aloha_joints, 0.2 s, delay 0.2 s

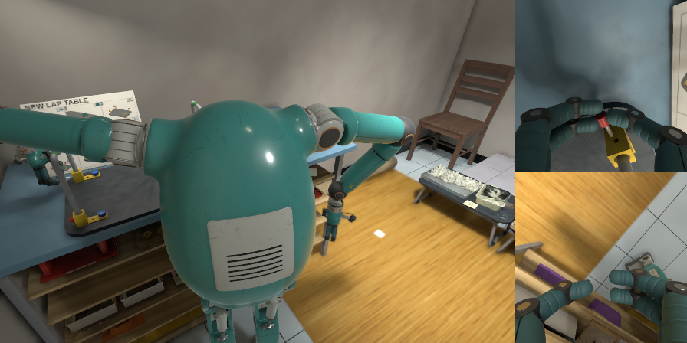R joints 23 82 -83 115 -151 37 104, 138 -413 603, -1 -1 -100, -84 54 1, 18, tips 0 -18 130, 12 17 131, -12 17 131. L joints 72 95 -87 66 -54 68 -32, 414 611 883, 6 -19 -98, 98 -16 9, 5, tips 0 14 130, 12 -6 130, -12 -9 131. Torso joints 468. Base. Camera -604 87 1466, 82 -20 -54, -25 -97 -1
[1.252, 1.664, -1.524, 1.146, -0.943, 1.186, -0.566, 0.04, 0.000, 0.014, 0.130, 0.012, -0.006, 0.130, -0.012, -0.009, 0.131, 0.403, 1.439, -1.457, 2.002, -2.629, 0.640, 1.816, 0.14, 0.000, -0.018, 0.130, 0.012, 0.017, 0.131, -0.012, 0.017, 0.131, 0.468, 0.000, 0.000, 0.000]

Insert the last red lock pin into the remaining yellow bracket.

[1.265, 1.671, -1.524, 1.187, -0.970, 1.173, -0.511, 0.00, 0.000, 0.011, 0.129, 0.012, -0.006, 0.130, -0.012, -0.006, 0.129, 0.402, 1.439, -1.457, 2.002, -2.629, 0.639, 1.816, 0.14, 0.000, -0.018, 0.129, 0.012, 0.017, 0.130, -0.012, 0.017, 0.131, 0.468, 0.000, 0.000, 0.000]
